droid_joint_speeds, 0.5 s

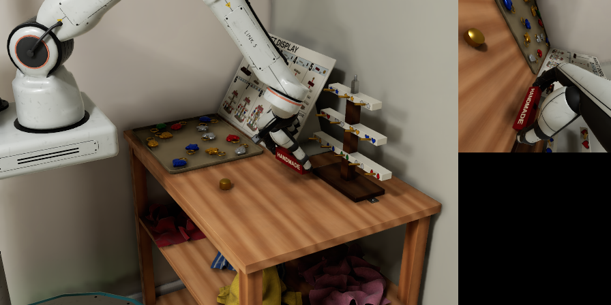R joints 30 47 100 -99 -63 15, 641 -132 60, 51 1 -86, -4 100 -1, 117, tips 21 -3 177, 33 135 178, 9 136 178, -14 59 80, -31 59 73. Torso joints 567. Camera -146 -1335 726, 41 81 -42, 89 -45 -1

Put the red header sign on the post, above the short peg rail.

[0.10, -0.52, 0.17, -0.10, -0.09, 0.33, 0.25, 0.000, 0.000, 0.000, 0.000, 0.000, 0.000, 0.000, 0.000, 0.000, -0.002, 0.003, 0.000, -0.001, 0.002, -0.001, 0.000]
